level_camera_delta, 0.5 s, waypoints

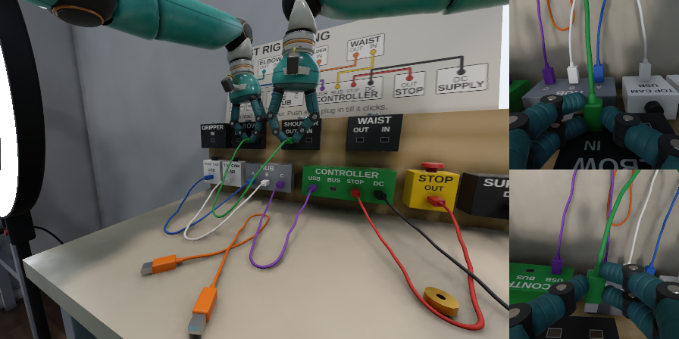R 76 -14 370, -3 99 13, -97 -6 23, 8, tips 0 -13 145, 12 13 146, -12 13 147. L -13 -15 464, 12 99 4, -85 8 51, 10, tips 0 13 145, 12 -15 146, -12 -13 146. Base. Head 0 9. Camera 170, 0 16 99, 100 0 0

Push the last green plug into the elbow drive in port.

R500500513500500500492t500517492i500486494m500485494 L488473487501500500508t500505500i500497500m500495500
